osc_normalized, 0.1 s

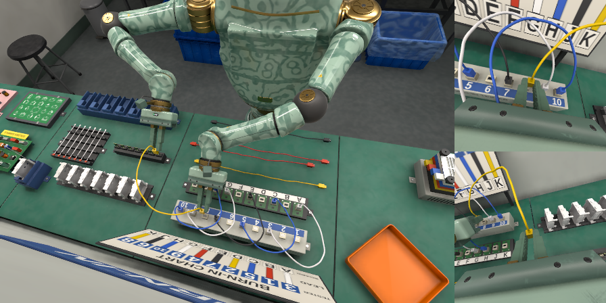R 488 -311 171, 81 1 -58, 2 -100 0, 13. L 631 -106 108, 81 0 -58, 0 -100 0, 13. Base. Camera 812 88 818, -47 -21 -86, -26 96 -9

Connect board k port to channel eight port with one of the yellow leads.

[0.000, 0.000, 0.000, 0.000, 0.000, 0.000, 0.99, 0.002, 0.006, -0.002, 0.000, 0.000, 0.000, 0.99, 0.000, 0.000, 0.000]
